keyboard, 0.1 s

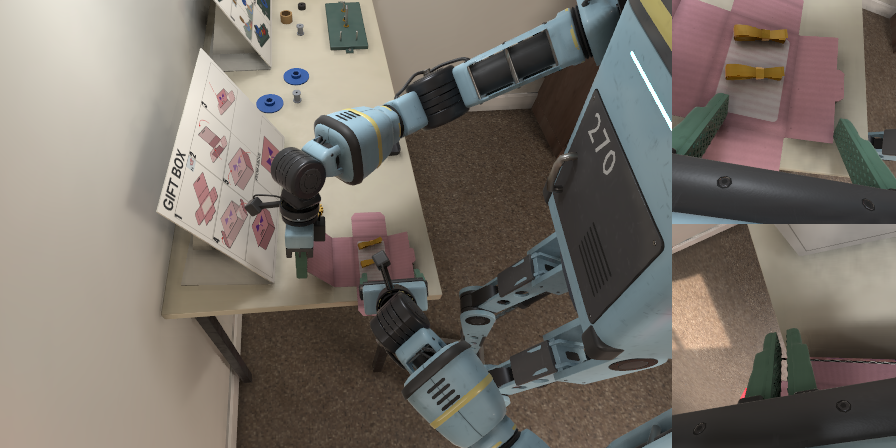R -60 722 373, -1 93 -37, -4 37 93, 7. L 118 772 381, 7 69 72, 99 -13 3, 96. Base. Camera 1574, 1 83 55, 100 -1 0

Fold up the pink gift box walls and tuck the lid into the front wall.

R> d15 f1 w1 L> a3 r2 s1 l3 x9
